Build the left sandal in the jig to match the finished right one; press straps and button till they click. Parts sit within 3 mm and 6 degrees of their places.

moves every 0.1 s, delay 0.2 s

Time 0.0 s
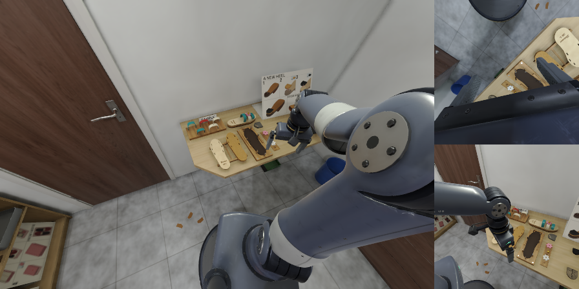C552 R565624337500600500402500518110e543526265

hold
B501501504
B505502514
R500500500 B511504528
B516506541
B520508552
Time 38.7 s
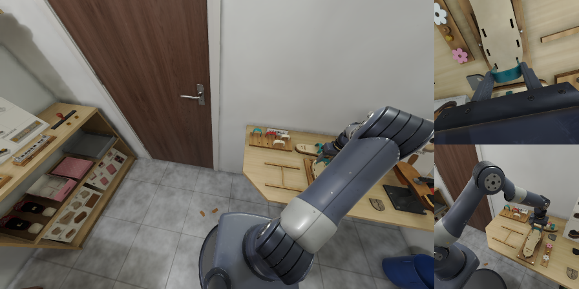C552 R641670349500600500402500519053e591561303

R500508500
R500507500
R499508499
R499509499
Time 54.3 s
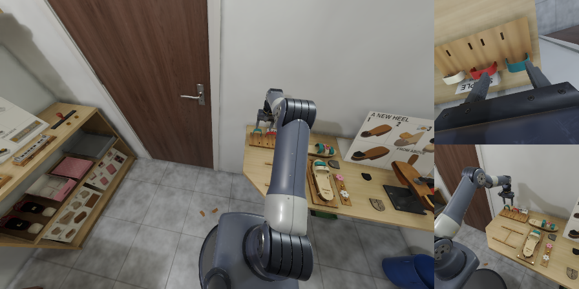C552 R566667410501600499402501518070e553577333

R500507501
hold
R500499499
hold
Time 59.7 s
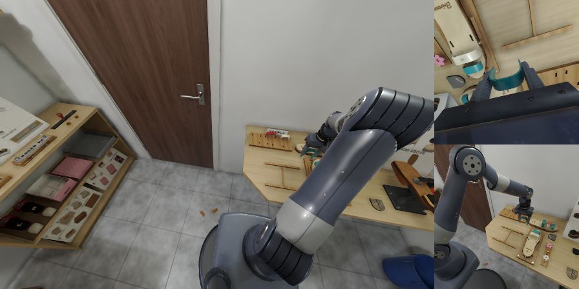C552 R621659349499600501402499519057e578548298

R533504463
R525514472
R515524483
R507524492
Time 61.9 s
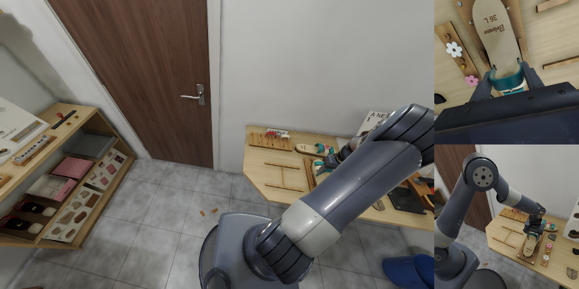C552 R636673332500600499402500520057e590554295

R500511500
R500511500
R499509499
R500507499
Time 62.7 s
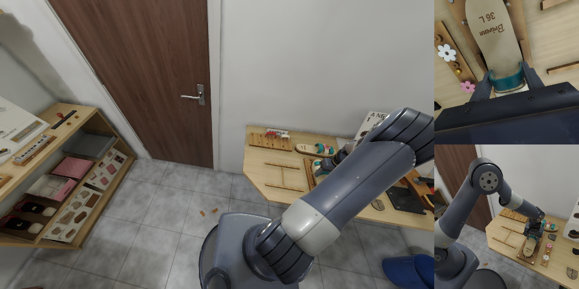C552 R637679332500600499402500520057e593558297

R500505500
R499502500
R499498500
R499495500
hold
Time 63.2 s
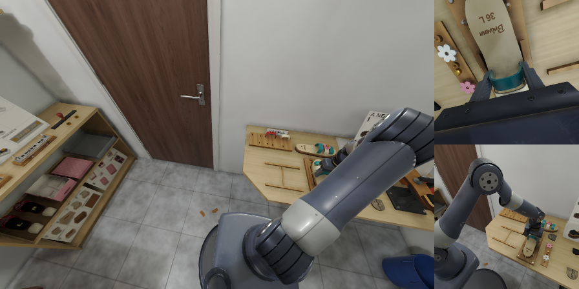C552 R636679332500600499402500520057e592557297

R500496500
hold
hold
hold
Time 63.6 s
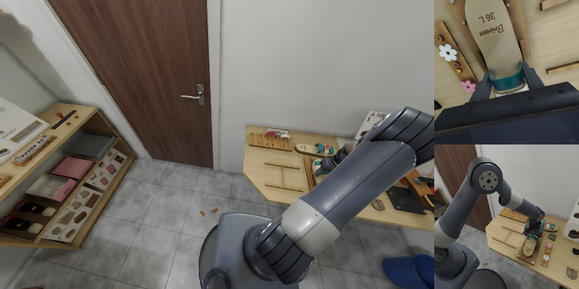C552 R636678332500600498402500520057e592557297

R500501500
R500503500500500500511
R499503500
hold
hold
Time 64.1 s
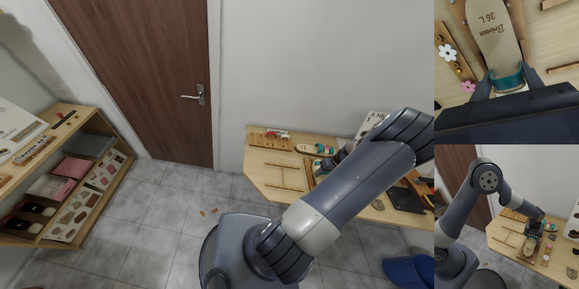C552 R637679332500600498402500520066e592558297

hold
hold
R500493499
R500484500
R503471500
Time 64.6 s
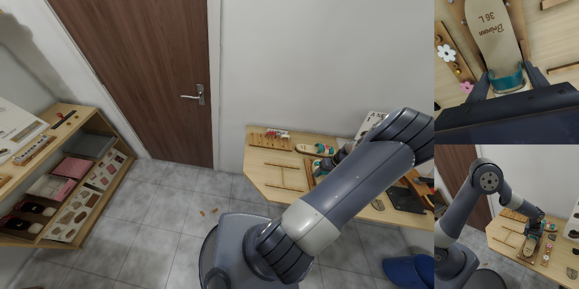C552 R636678332500600498402500520068e592557297

R509462500501500499491
R526467501
R541482502500500500483
R550499504500500501500
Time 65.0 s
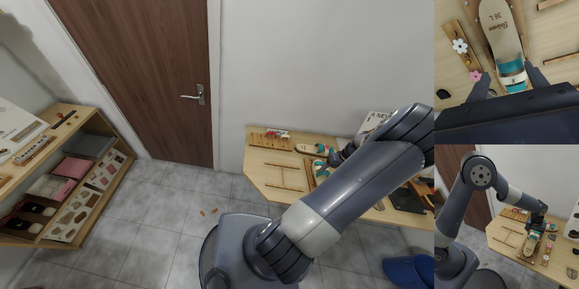C552 R642664333501600499402501520068e590552293

R550510504501500500479
R540523502
R525530501
R512526501
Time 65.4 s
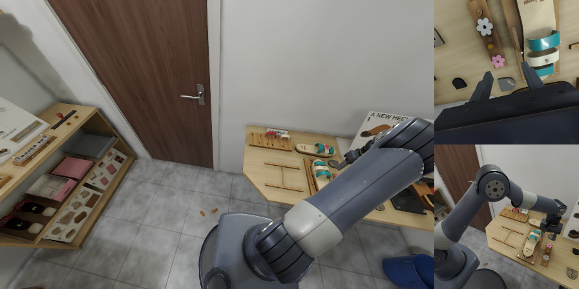C552 R662668334500600500402500520048e601565294

R504518500
R499508500
R499502500500500500500
R499500500
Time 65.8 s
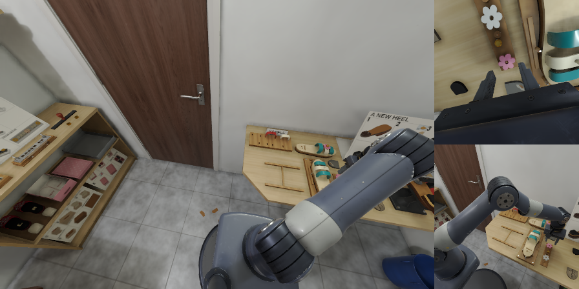C552 R665677334500600500402500520047e605572296

hold
hold
hold
R499503499
R499509498
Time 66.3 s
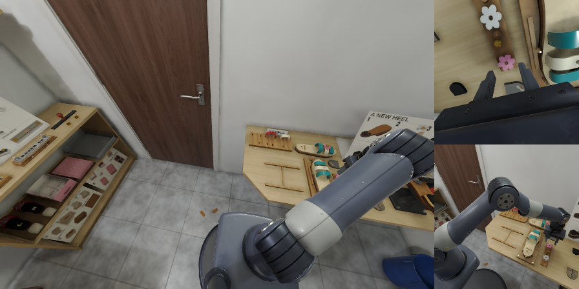C552 R665677334500600500402500520047e605572296

R499516498500499500500
R499520498
R499517499501499500500
R499511499
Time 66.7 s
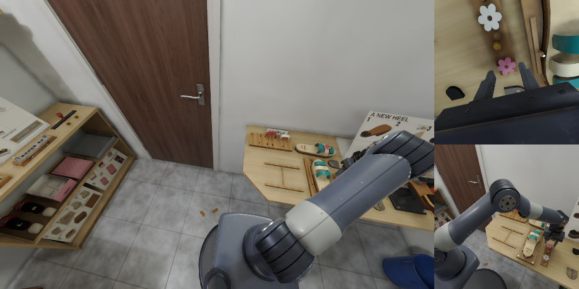C552 R665683334500600500402500519047e607575297

R500504499
hold
hold
R499500500500500500460
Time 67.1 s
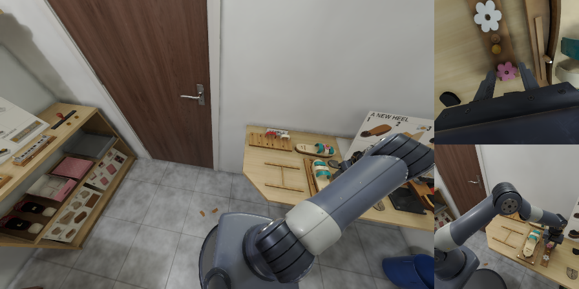C552 R665687334500600501402500519047e608577297

R499500500500500500460
R499499499500500500460
hold
hold
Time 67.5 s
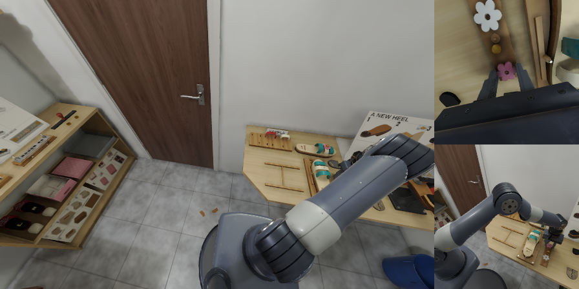C552 R665687334500600500402500519036e608577297

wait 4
R499494500
R499487500
R499476500
R498466500
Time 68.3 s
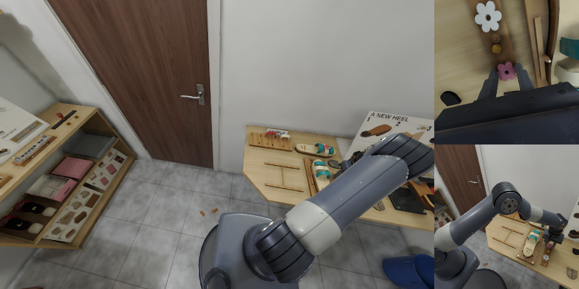C552 R665684334500600500402500519036e607576297

R493458502
R486456506
R474465512
R464475517
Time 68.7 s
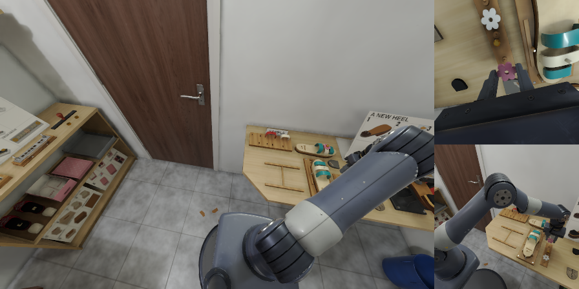C552 R662668335500600501402500519036e601565295

R459482519
R460487519500501500500
R467499515
R476510510
